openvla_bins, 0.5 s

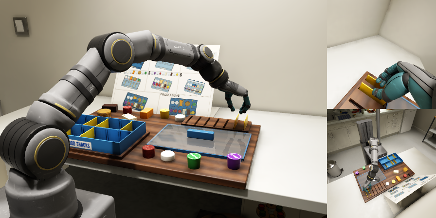R 239 0 1009, 15 79 59, 93 10 -36, 13, tips 13 26 104, 18 52 105, 4 52 105. Base. Camera 406, -2 -95 -31

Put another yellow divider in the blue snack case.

130 138 131 128 128 128 34 128 129 128 128 126 128 128 126 128 128 128 128
